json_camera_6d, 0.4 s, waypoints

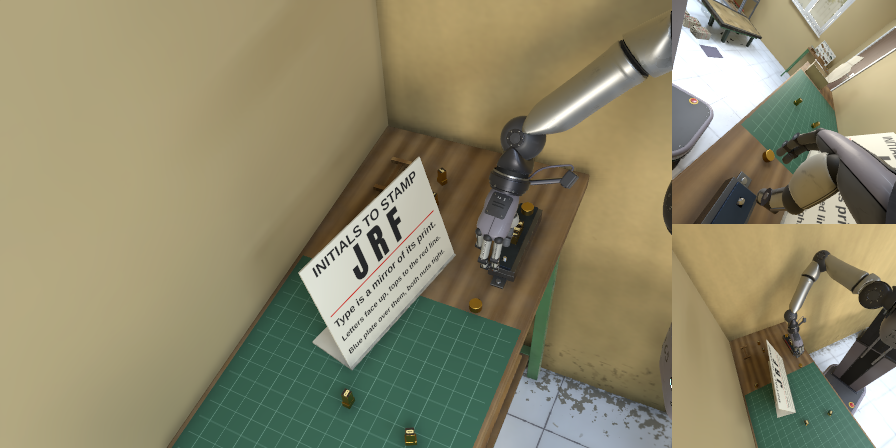R 276 49 1172, 14 66 74, -56 67 -49, 44, tips 12 11 105, 20 67 105, 5 67 105, -8 34 55. Base. Camera 1023, -13 -66 -74
{"arm": {"position": [0.276, 0.049, 1.172], "rotation": [0.814, 0.350, -0.464, -0.564, 0.667, -0.486], "gripper": 0.044, "thumb": [0.012, 0.011, 0.105], "index": [0.020, 0.067, 0.105], "middle": [0.005, 0.067, 0.105], "ring": [-0.008, 0.034, 0.055]}, "base": [0.000, 0.000, 0.000]}

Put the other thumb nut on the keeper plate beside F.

{"arm": {"position": [0.236, 0.114, 1.172], "rotation": [0.963, 0.092, -0.253, -0.234, 0.749, -0.620], "gripper": 0.043, "thumb": [0.012, 0.011, 0.105], "index": [0.020, 0.068, 0.106], "middle": [0.005, 0.067, 0.105], "ring": [-0.008, 0.034, 0.055]}, "base": [0.000, 0.000, 0.000]}
